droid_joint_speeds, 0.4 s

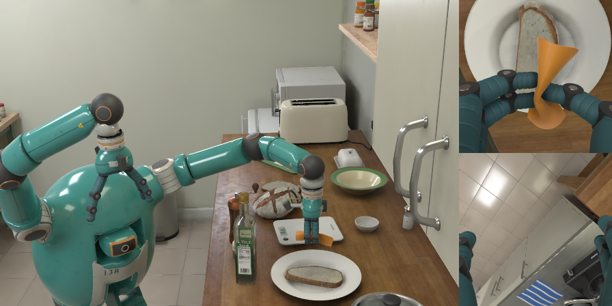R joints 160 55 -98 65 133 -115 -42, 451 -141 1302, 0 0 -100, 0 100 0, 126, tips 0 -75 146, 12 74 147, -12 74 147. L joints 120 77 -92 70 -72 92 145, 577 398 1034, 3 -1 -100, -61 79 -2, 0, tips 0 13 130, 12 -4 131, -12 -4 131. Torso joints 427. Base. Camera 1518 -678 1867, -72 59 -36, 65 76 -4

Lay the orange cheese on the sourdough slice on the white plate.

[0.00, 0.00, 0.00, 0.00, 0.00, 0.00, 0.00, 0.00, 0.000, 0.000, 0.000, 0.000, 0.000, 0.000, 0.000, 0.000, 0.000, -0.33, -0.04, -0.02, 0.05, -0.02, -0.34, 0.01, 1.00, 0.000, 0.000, 0.000, 0.000, 0.000, 0.000, 0.000, 0.000, 0.000, 0.000, 0.000, -0.001, -0.001]
